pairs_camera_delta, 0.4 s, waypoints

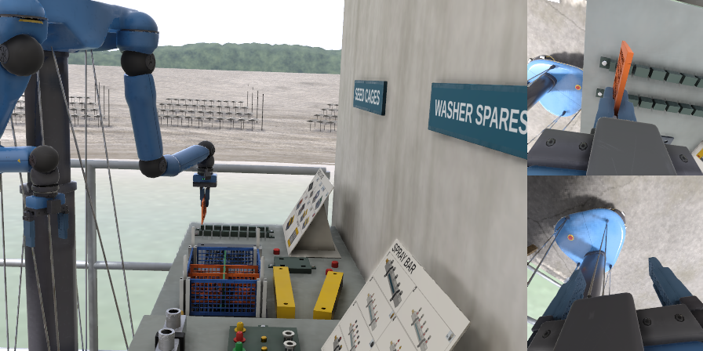R -604 175 1573, -4 98 17, -55 12 -83, 94. L -242 115 2319, -3 98 17, 100 3 3, 8. Base. Camera 1459, 4 -98 -17

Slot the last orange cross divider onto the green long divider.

R: position x=+0 y=+0 z=+0 | L: position x=+57 y=-12 z=-146 rotation rx=-0.3 ry=+9.8 rz=+1.5 grip=-8 | base forward=+0 left=+0 turn_left=+0.0
